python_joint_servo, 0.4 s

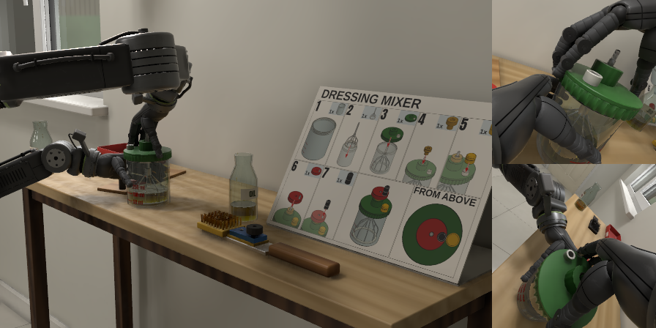R joints 99 34 -103 88 121 -53 -43, 532 -51 116, 1 -1 -100, 6 100 -1, 81, tips 12 -18 100, 19 92 103, 4 93 104, -9 90 102, -24 86 87. L joints 15 12 -31 107 24 -36 66, 536 -47 57, 21 -91 -37, -98 -17 -12, 81, tips 13 12 103, 18 -93 102, 3 -88 105, -10 -86 102, -23 -82 88. Torso joints 685. Base. Camera -256 -1255 394, 65 73 -21, 74 -67 1
right.servo_j([1.719, 0.596, -1.790, 1.541, 2.109, -0.928, -0.753])
right.gripper.move(0.081)
right.move_thumb(0.012, -0.018, 0.100)
right.move_index(0.019, 0.092, 0.103)
right.move_middle(0.004, 0.093, 0.104)
right.move_ring(-0.009, 0.090, 0.102)
right.move_little(-0.024, 0.086, 0.087)
left.servo_j([0.267, 0.205, -0.544, 1.871, 0.428, -0.633, 1.158])
left.gripper.move(0.081)
left.move_thumb(0.013, 0.012, 0.103)
left.move_index(0.018, -0.093, 0.102)
left.move_middle(0.003, -0.088, 0.105)
left.move_ring(-0.010, -0.086, 0.102)
left.move_little(-0.023, -0.082, 0.088)
torso.move(0.685)
base.move(0.000, 0.000, 0.000)

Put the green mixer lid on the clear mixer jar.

right.servo_j([2.024, 0.557, -2.160, 1.848, 1.449, -0.595, 0.682])
right.move_thumb(0.010, 0.004, 0.104)
right.move_index(0.017, 0.073, 0.107)
right.move_middle(0.004, 0.080, 0.106)
right.move_ring(-0.009, 0.078, 0.105)
left.servo_j([0.270, 0.201, -0.544, 1.871, 0.422, -0.641, 1.158])
left.gripper.move(0.075)
left.move_thumb(0.009, -0.027, 0.106)
left.move_index(0.018, -0.074, 0.107)
left.move_middle(0.004, -0.068, 0.105)
left.move_ring(-0.010, -0.080, 0.103)
torso.move(0.683)
